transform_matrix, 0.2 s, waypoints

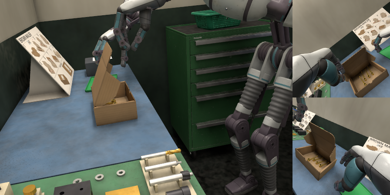R 739 -108 976, 16 25 -96, 97 12 19, 68, tips 21 14 153, 30 102 155, 6 102 155. L 754 156 1094, 25 -4 -97, -92 31 -25, 1, tips 21 -45 153, 30 -66 155, 6 -67 155. Base. Camera 1034 920 1243, -36 -85 -38, -91 41 -9
right matrix: -0.163 0.973 0.161 0.739 0.962 0.120 0.247 -0.108 0.221 0.195 -0.956 0.976; gripper: 0.068; thumb: 0.021 0.014 0.153; index: 0.030 0.102 0.155; middle: 0.006 0.102 0.155
left matrix: -0.315 -0.917 0.245 0.754 -0.948 0.314 -0.044 0.156 -0.036 -0.247 -0.968 1.094; gripper: 0.001; thumb: 0.021 -0.045 0.153; index: 0.030 -0.066 0.155; middle: 0.006 -0.067 0.155
base: 0.000 0.000 0.000

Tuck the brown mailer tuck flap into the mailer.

right matrix: -0.025 0.998 0.065 0.753 0.888 -0.007 0.459 -0.114 0.459 0.069 -0.886 0.978; middle: 0.006 0.103 0.155
left matrix: -0.139 -0.975 0.174 0.774 -0.990 0.137 -0.020 0.106 -0.004 -0.175 -0.985 1.116; gripper: 0.000; thumb: 0.021 -0.049 0.153; index: 0.030 -0.064 0.155; middle: 0.006 -0.065 0.155
